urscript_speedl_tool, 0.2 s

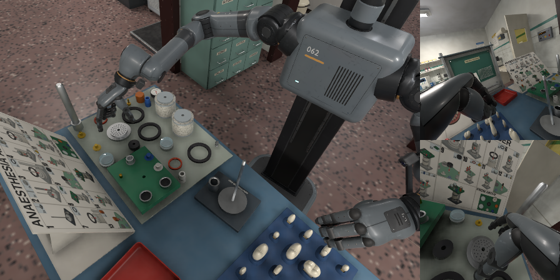R -264 672 605, 11 97 -22, -94 3 -34, 61, tips 16 -6 124, 28 99 125, 6 43 75, -13 41 66. L 260 487 202, -55 82 15, 77 44 46, 0, tips 16 -38 124, 24 -49 124, 6 -50 124, -13 -51 121. Base. Camera 723, 6 77 63, 100 -7 0

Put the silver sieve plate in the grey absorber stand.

speedl(in_tool([-0.026, 0.001, 0.087, -0.03, 0.03, -0.02]), a=5) # right
rq_move(93) # right
set_thumb([0.000, 0.000, 0.000]) # right
set_index([0.000, 0.000, 0.000]) # right
set_middle([0.000, 0.000, 0.000]) # right
set_ring([0.000, 0.000, 0.000]) # right
speedl(in_tool([0.000, 0.000, 0.000, 0.00, 0.00, 0.00]), a=5) # left
rq_move(255) # left
set_thumb([0.000, 0.000, 0.000]) # left
set_index([0.000, 0.000, 0.000]) # left
set_middle([0.000, 0.000, 0.000]) # left
set_ring([0.000, 0.000, 0.000]) # left
set_base([0.000, 0.000, 0.00])
